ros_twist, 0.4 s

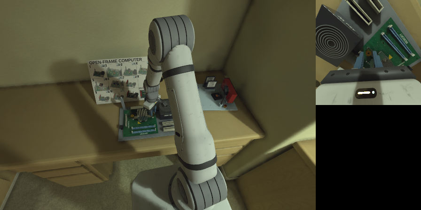R 523 71 72, 0 0 -100, -70 71 1, 26. Camera -1 136 778, 63 -12 -77, -19 -98 0

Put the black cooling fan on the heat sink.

twist: {linear: {x: 0.025, y: -0.120, z: 0.123}, angular: {x: -0.01, y: -0.01, z: 0.23}}
gripper: {position: 0.026}
